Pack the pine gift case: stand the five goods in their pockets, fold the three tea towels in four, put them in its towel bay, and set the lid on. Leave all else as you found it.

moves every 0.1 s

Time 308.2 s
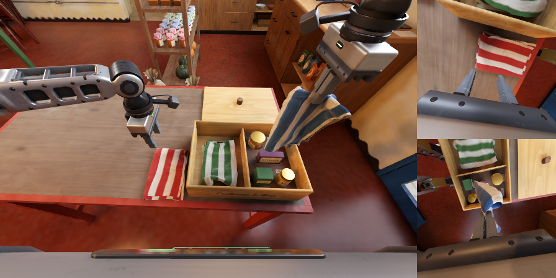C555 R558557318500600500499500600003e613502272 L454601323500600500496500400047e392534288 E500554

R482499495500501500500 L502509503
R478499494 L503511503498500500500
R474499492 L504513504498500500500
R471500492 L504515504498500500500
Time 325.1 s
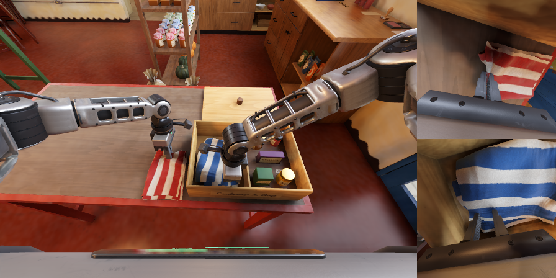C555 R515627302500600500504500600027e573529305 L459632323499597475497475403004e408550295 E500554

R504501500
R504501500e507503498
R503500500e509507497
R502500500e508508497
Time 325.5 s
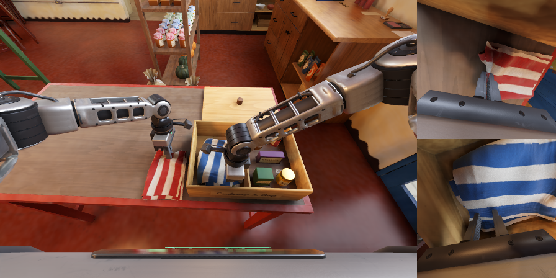C555 R516627302500600500504500600027e575531305 L459632323499597475497475403004e408550295 E500554

hold
hold
hold
R500499500 L500500500
R500497500 L500498500
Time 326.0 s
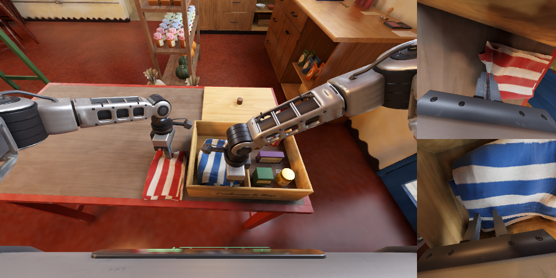C555 R517627302500600500504500600027e576532304 L459632323499597474497474403004e408550295 E500554

R500494500 L500496500501500500500
R500492500 L500494500
R500488501 L500492500502500500500
R500484501 L500490500503500500500
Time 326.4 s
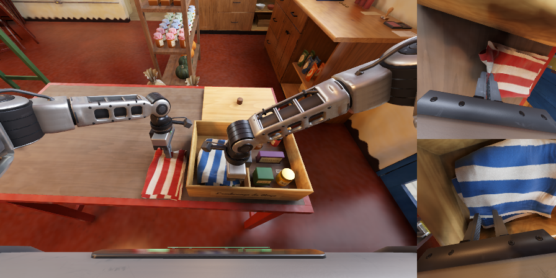C555 R517623302500600500504500600027e577529304 L459629323499597476497476403004e407549295 E500554

R501480501 L500487500503500500500
R502476501 L500485499503500500500
R502473502 L500484498503500500500
R502471502 L499483497503500500500
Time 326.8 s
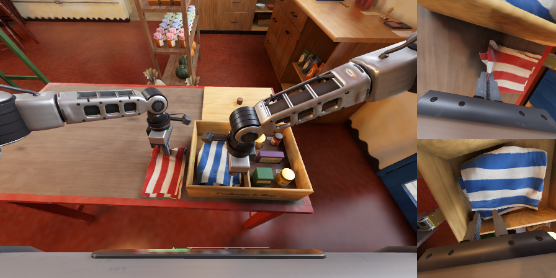C555 R517613303500600500504500600027e580523303 L459623323499598481497481402004e403545294 E500554

R504470502e508479495 L499482496503500500500
R507471503e511479493 L500481494503500500500
R511474504e515483491 L500480492504500500500
R516478504e518486489 L500479491504500500500
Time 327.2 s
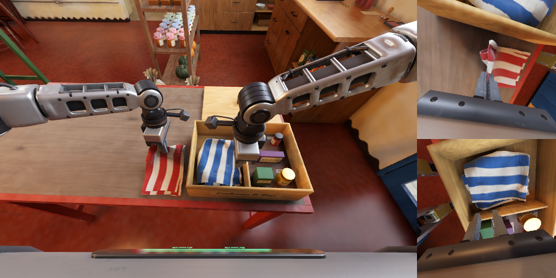C555 R520600304500600500504500600027e586514300 L459614320499599486497486401004e399541292 E500554

R521482505 L500478491503500500500
R526485506 L500479489503500500500
R529487507 L499478489503500500500
R531489507 L499478488503500500500
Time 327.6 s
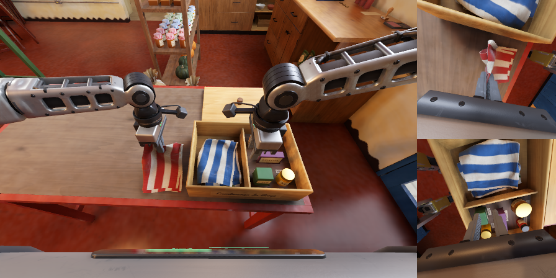C555 R531593307500600500504500600027e597511293 L459605315500600491497491400004e395537290 E500554

R531490507 L499478488503500500500
R531490507 L500479488503500500500
R531489507 L500479488503500500500
R531489507e521497476 L500479488503500500500
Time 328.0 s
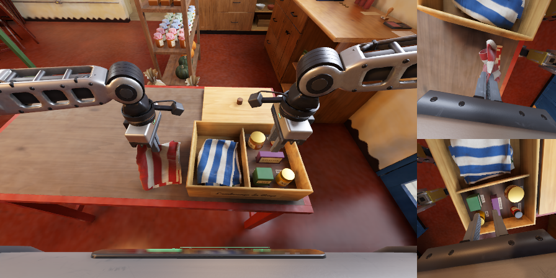C555 R545589310500600500504500600027e608511282 L458596310500600496497496400004e391533287 E500554

R531490507e518498477 L500478488502500500500
R529490507e515500479 L500478489
R524492505 L500478490501500500500e495487497
R519493504 L500478490
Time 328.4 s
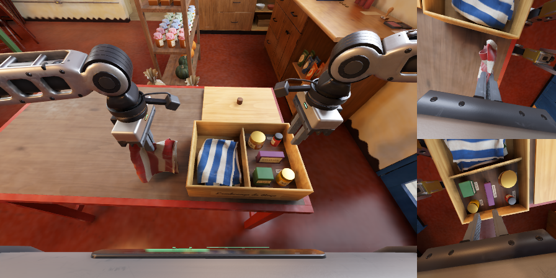C555 R557584312500600500504500600027e615510273 L458586305500600499497499400004e389528286 E500554

R513495503 L501477491501500500500
R508497503 L501476492
L502476494
R501500500 L503477494
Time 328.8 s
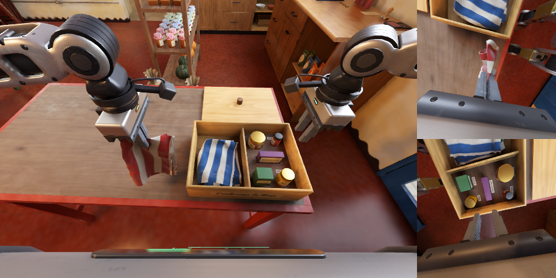C555 R561583313500600500504500600027e617511270 L459575302500600500497500400004e389523285 E500554

L505478495
L507479495
L508479496
L509480497
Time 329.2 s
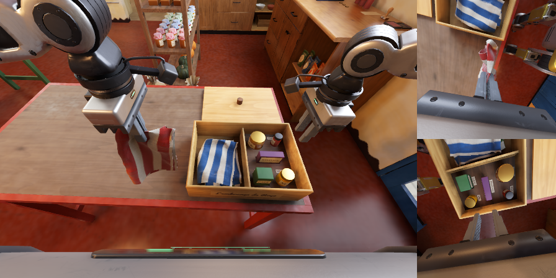C555 R561583313500600500504500600027e617511270 L462566299500600500497500400004e391519287 E500554

L512482497
L514484497
L517487498e514488510
L518489499
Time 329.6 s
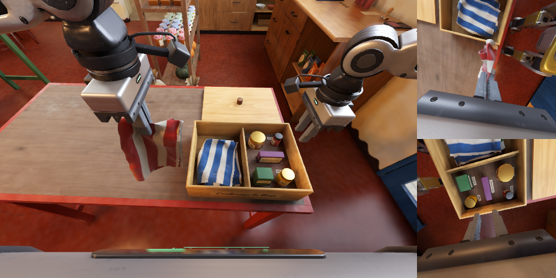C555 R561583313500600500504500600027e617511270 L467559298500600500497500400004e397514291 E500554

L520492499
L521494498
L523496499
L524498499501500499500
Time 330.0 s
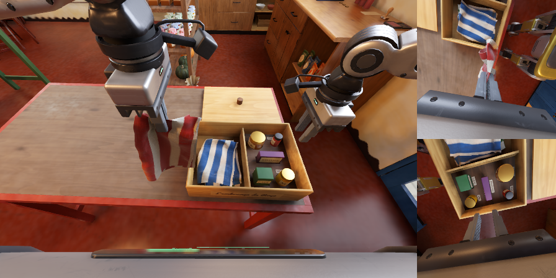C555 R561583313500600500504500600027e617511270 L477556298500600499497499400004e406511297 E500554

L524499499
L524500499
L524500499
L523500499
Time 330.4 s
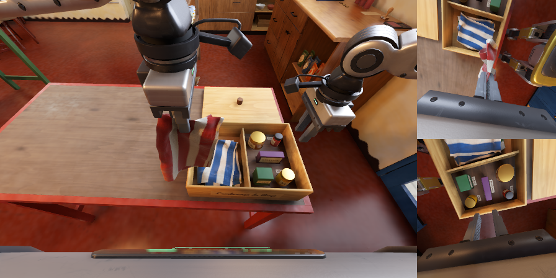C555 R561583313500600500504500600027e617511270 L488556297500600500497500400004e416510301 E500554

L522500500
L521500500e521495505
L519500499e519493503
L517501499e517497503
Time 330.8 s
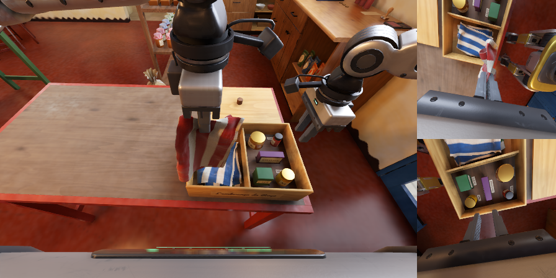C555 R561583313500600500504500600027e617511270 L497556297500600500497500400004e425508304 E500554

L515501499
L514501500
L512502500
L510502500
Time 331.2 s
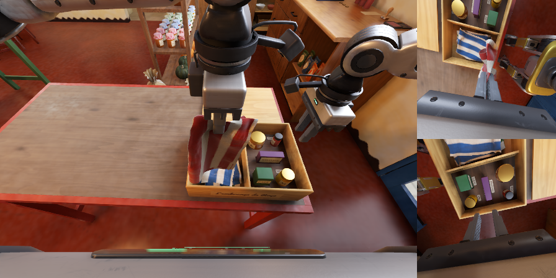C555 R561583313500600500504500600027e617511270 L503556297500600500497500400004e431508305 E500554

L508501500
L506500500
L504500500
L503500500
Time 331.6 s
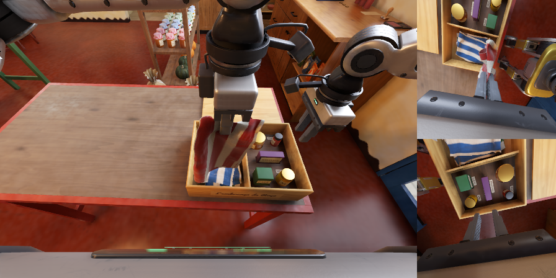C555 R561583313500600500504500600027e617511270 L506556297500600500497500400004e434508305 E500554

hold
hold
hold
hold
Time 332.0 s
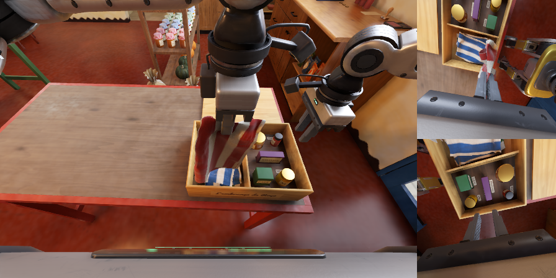C555 R561583313500600500504500600027e617511270 L506556297500600500497500400004e435508305 E500554

hold
hold
hold
hold
L500500500500501500500
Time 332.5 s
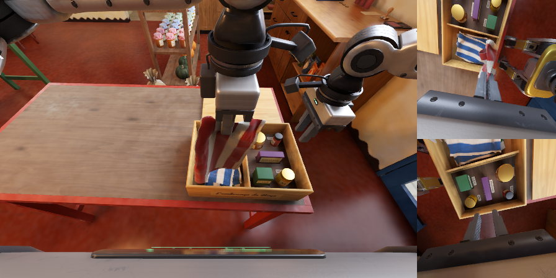C555 R561583313500600500504500600027e617511270 L506556297500600500497500400004e435508305 E500554

L501501501500502500500
L502502501500503500500
L503502501500505500500
L503502502501507500500
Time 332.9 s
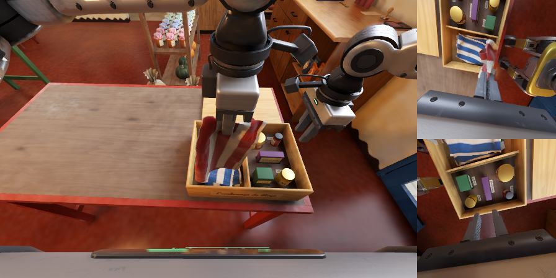C555 R561583313500600500504500600027e617511270 L507557297500600500492500400004e435508306 E500554

L504503503501508500500
L504503503500509500500
L504503503500509500500
L504504503500508500500
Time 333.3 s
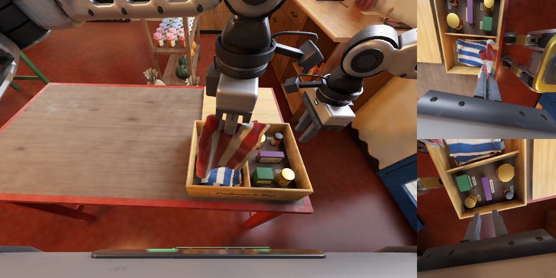C555 R561583313500600500504500600027e617511270 L509558298500600500479500402004e437510306 E500554

L504505502500508500500
L503507501501507500500
L502508501501505500500
L501509500500503500500
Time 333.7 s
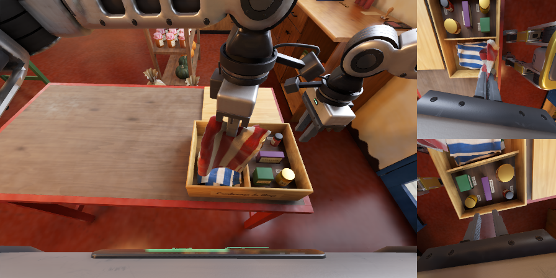C555 R561583313500600500504500600027e617511270 L510561299500600501469501405004e438512307 E500554

L501511499
L500512499500501500500
L500512499
L500511499500501500500
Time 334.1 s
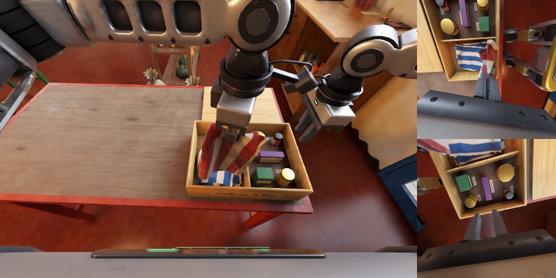C555 R561583313500600500504500600027e617511270 L510566299500600500468500405004e439515307 E500554

L500511498
L500511498
L500511498
L500511498e501501500
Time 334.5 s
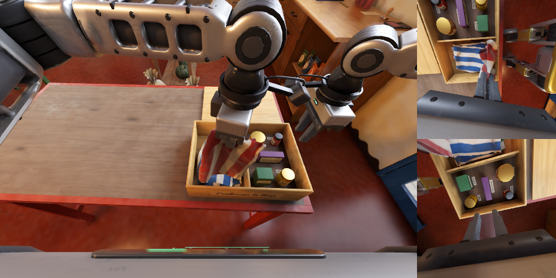C555 R561583313500600500504500600027e617511270 L510571298500600500468500405004e439517307 E500554

L500511497e501501500
L500510498
L499511500
L499511502500499500500
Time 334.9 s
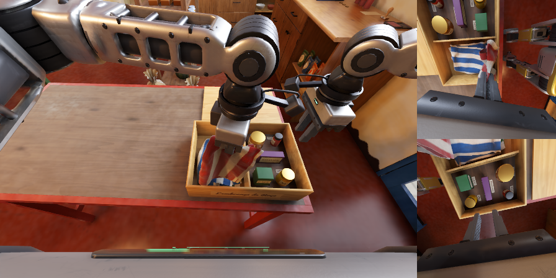C555 R561583313500600500504500600027e617511270 L510576297500600500468500405004e439519307 E500554

L500511505
L500511508500498500500
L499512509500497500500
L499512512501497500500
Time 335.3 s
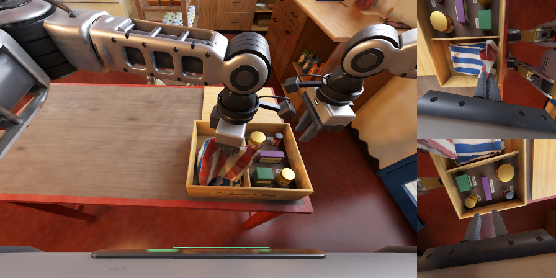C555 R561583313500600500504500600027e617511270 L510581300500600500471500404004e438522308 E500554

L499512513501497500500
L499513514500497500500
L499513515500496499500
L499513515500496499500
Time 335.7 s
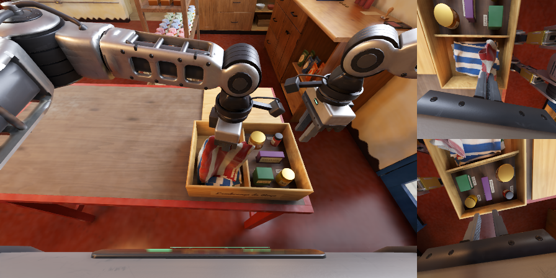C555 R561583313500600500504500600027e617511270 L509587306500600500476500403004e437525308 E500554

L498514515501496500500
L498515516501496500500
L499515516500496500500
L498516515500497500500
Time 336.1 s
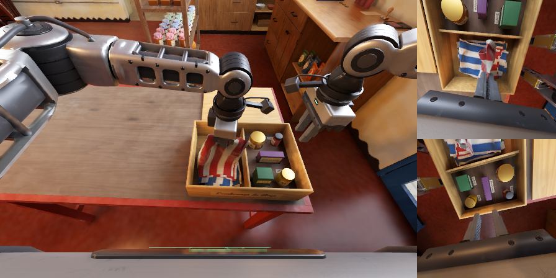C555 R561583313500600500504500600027e617511270 L509593313500600500482500402004e437529308 E500554

L498517515500497500500
L498517515501496500500
L498517514501496500500
L498517514500497500500
